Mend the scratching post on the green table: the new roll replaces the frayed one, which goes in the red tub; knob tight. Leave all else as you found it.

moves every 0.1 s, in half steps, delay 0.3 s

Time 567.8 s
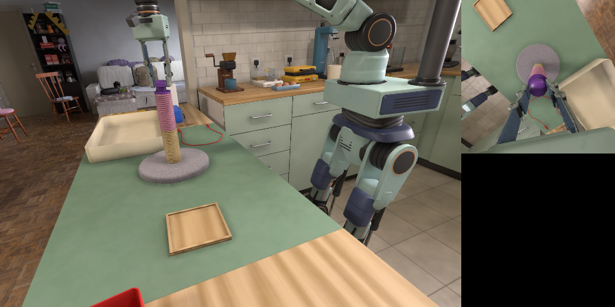C524 R444525452501600500401501515040e531457452

R500500500502602502500
R500500500502562502500
R500500500502522502500
R500500500502504500500
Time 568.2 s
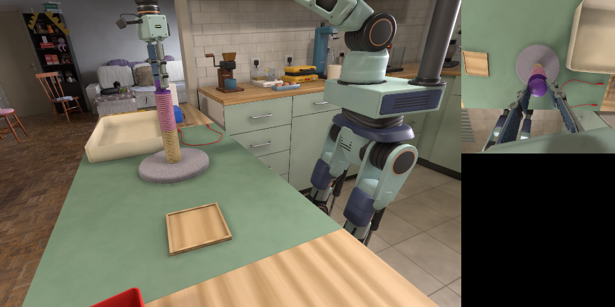C524 R444525452500600499446501584040e531457450

hold
hold
R500500500502500500514
hold
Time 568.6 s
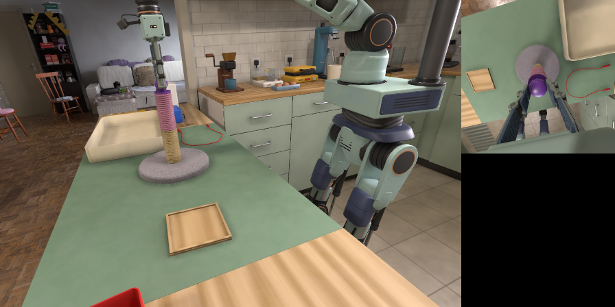C524 R444525452500600499462501593040e531456449

hold
hold
R500500500500492500500
R500500500500454500500
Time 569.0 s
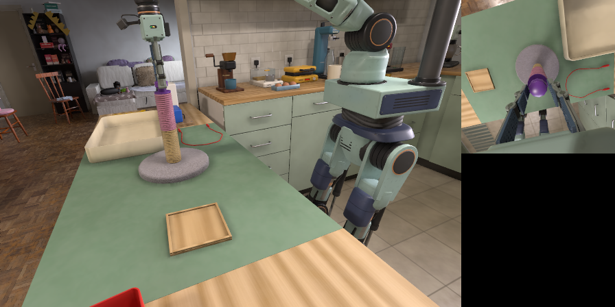C524 R444525452500600500462500593053e531457448

R500500500500412500500
R500500500500392498500
R500500500500390498500
R500500500500388498500
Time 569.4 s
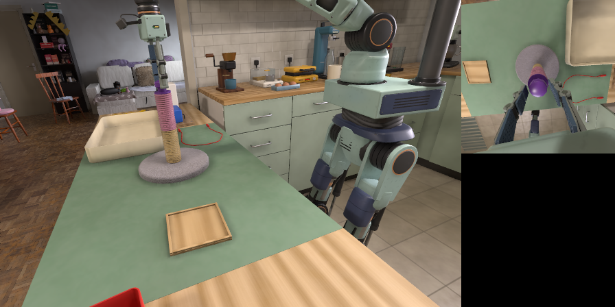C524 R444525452500600500441500581054e531456449

R500498500500388498500
R500500502500390498500
R500502500500388498500
R500500500500390500500
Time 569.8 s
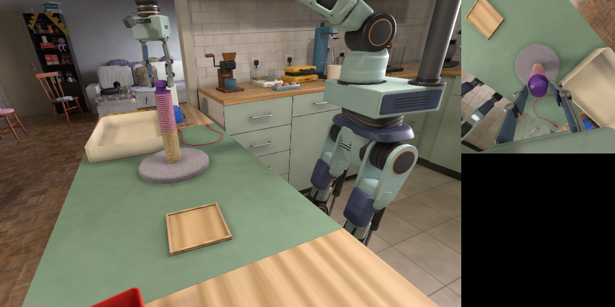C524 R444525452500600500401500511054e531456451

R500498500500390500500
R502500500500390498500
R500502500500390498500
R500502500500388498500
